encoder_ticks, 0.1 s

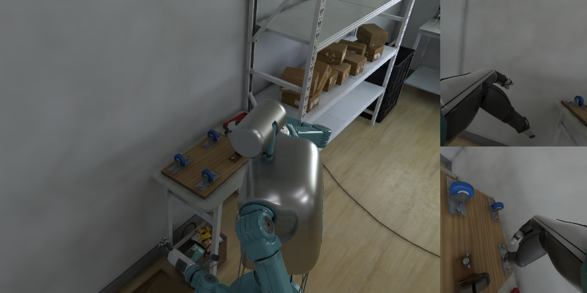R joints -52 39 63 134 64 -49 -19, 314 -512 175, 25 -28 -93, 96 21 19, 12, tips 15 28 124, 16 66 125, 6 44 74. L joints -31 32 9 135 90 -21 -8, 361 183 162, 33 -82 -47, -91 -13 -40, 96, tips 15 12 123, 21 -106 124, 4 -106 125. Torso joints 265. Base. Camera 12 957 1316, 19 -76 -63, -97 -24 0
1462,2490,2761,3575,2780,1495,1828,12,15,28,124,16,66,125,6,44,74,1695,2415,2146,3589,3073,1804,1958,96,15,12,123,21,-106,124,4,-106,125,265,0,0,2048

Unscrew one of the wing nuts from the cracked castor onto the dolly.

1493,2501,2717,3526,2810,1459,1815,12,16,28,124,16,66,125,6,43,75,1695,2415,2146,3588,3073,1804,1957,96,15,12,123,21,-106,124,4,-106,125,265,0,0,2048
